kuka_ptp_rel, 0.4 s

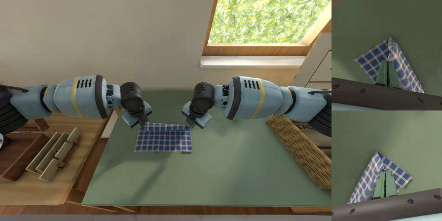R joints 117 32 -100 104 79 -78 -61, 519 -124 101, 18 0 -98, -70 -70 -13, 2. L joints 118 30 -101 103 79 -77 -60, 523 117 100, 19 1 -98, 70 -70 13, 2. Torso joints 419. Base. Head 0 45. Camera 189 0 529, 71 0 -70, 0 -100 0

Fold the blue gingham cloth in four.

R: PTP_REL {A1 -1.14, A2 1.83, A3 -1.74, A4 7.75, A5 -7.36, A6 0.99, A7 7.36}
R: GRIP(0.8)
L: PTP_REL {A1 -1.12, A2 1.75, A3 -1.71, A4 7.54, A5 -7.15, A6 1.07, A7 6.86}
L: GRIP(4.4)
